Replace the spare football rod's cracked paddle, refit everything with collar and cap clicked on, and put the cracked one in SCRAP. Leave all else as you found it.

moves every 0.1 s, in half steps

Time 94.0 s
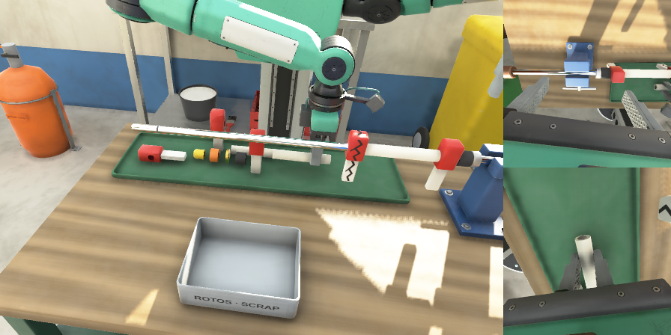C538 R541609395500600500488500401020e452530415 L607551357500600500404500528110e667512428

R499532501
R497514503
hold
hold
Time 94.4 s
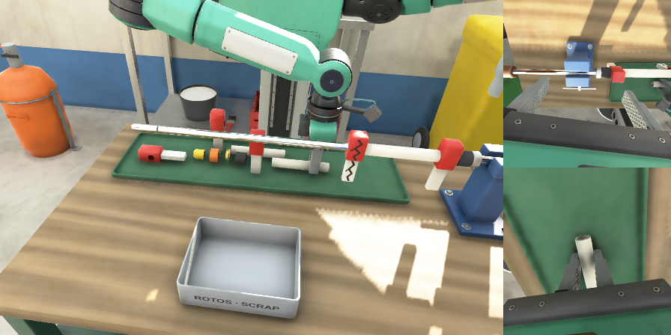C538 R541613394500600500488500401020e453532415 L607551358500600500404500528110e667512428

R499498501500500500500
hold
hold
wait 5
R499498501500500500512
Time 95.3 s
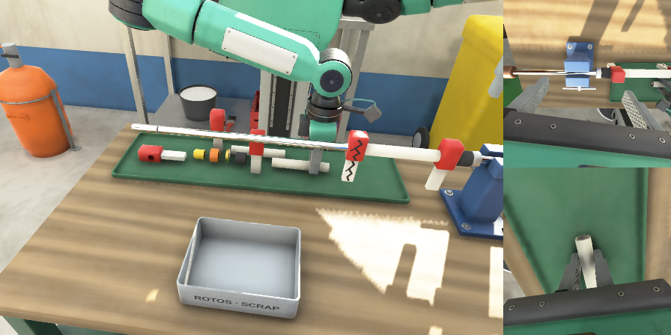C538 R541613394500600500488500401020e453532415 L607551357500600500404500528110e667512428

hold
hold
hold
hold
